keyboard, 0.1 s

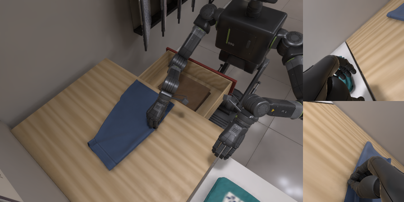R -32 928 510, -11 98 -14, -60 -18 -78, 0, tips 13 53 121, 20 53 125, 3 51 125, -12 47 121, -27 49 109. L 235 820 341, -12 98 -12, 71 17 69, 55, tips 15 -12 124, 21 -81 126, 4 -82 126, -13 -83 122, -28 -85 110. Base. Camera 1110, -5 81 58, 100 6 0

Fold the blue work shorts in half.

R> d7 s1
